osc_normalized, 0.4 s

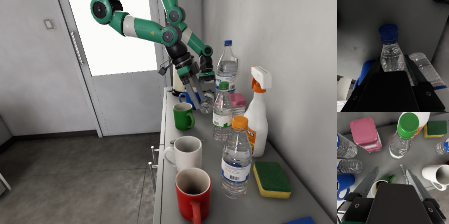R 136 -244 143, 35 -12 -93, -32 -95 0, 80. L 219 23 27, -2 -47 -88, 96 -25 11, 65. Base. Camera 51 -842 414, -5 89 -46, 100 1 -10

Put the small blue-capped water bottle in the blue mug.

[0.000, 0.000, 0.063, 0.000, 0.000, 0.000, -1.00, 0.004, 0.002, 0.063, 0.000, 0.000, 0.000, -0.05, 0.000, 0.000, 0.000]
